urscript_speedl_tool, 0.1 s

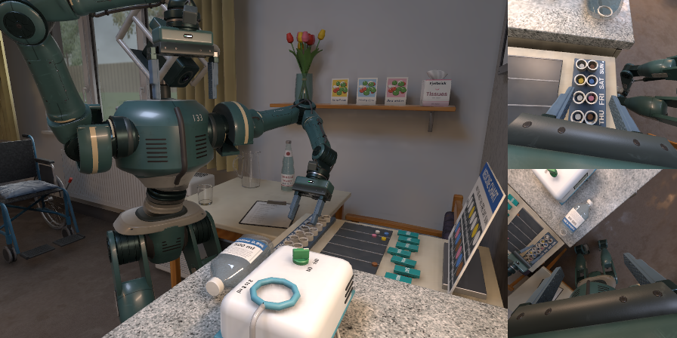R -139 2 693, 0 100 0, -83 0 -56, 110. L 141 356 904, -37 79 -49, -78 2 62, 64. Base. Camera 1287, 0 23 97, 100 0 0

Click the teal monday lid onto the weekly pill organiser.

speedl(in_tool([0.000, 0.000, 0.000, 0.00, 0.00, 0.00]), a=5) # right
rq_move(0) # right
speedl(in_tool([-0.049, 0.005, -0.041, -0.76, -0.65, 1.07]), a=5) # left
rq_move(93) # left
set_base([0.000, 0.000, 0.00])
